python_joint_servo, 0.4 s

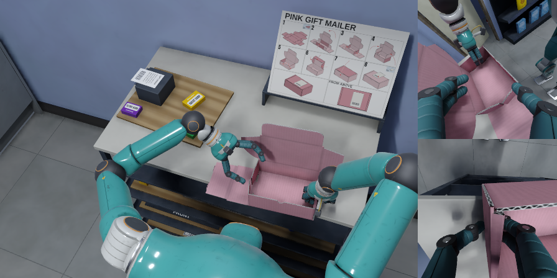R joints 124 45 -140 113 -93 23 172, 454 -148 880, 23 11 -97, -9 99 9, 5, tips 0 -12 145, 12 10 146, -12 11 146. L joints 50 52 -31 107 104 -70 9, 429 65 1005, -3 -79 -61, -76 41 -50, 77, tips 0 52 146, 12 -41 147, -12 -43 147. Torso joints 485. Base. Camera -259 -159 2129, 53 28 -80, 37 -93 -8
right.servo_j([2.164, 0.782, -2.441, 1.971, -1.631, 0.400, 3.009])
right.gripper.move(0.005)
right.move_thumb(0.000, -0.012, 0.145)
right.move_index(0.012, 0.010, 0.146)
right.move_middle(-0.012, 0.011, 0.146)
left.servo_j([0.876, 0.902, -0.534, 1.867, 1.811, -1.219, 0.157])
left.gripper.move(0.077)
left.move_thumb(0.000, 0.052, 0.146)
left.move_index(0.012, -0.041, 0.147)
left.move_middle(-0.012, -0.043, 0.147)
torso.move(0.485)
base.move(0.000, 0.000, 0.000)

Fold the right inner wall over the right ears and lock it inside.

right.servo_j([2.164, 0.783, -2.442, 1.971, -1.631, 0.399, 3.008])
right.gripper.move(0.000)
right.move_thumb(0.000, -0.005, 0.142)
right.move_index(0.012, 0.005, 0.144)
right.move_middle(-0.012, 0.005, 0.144)
left.servo_j([1.079, 0.798, -0.664, 1.866, 1.609, -1.274, 0.061])
left.gripper.move(0.056)
left.move_thumb(0.000, 0.038, 0.145)
left.move_index(0.012, -0.035, 0.147)
left.move_middle(-0.012, -0.034, 0.147)
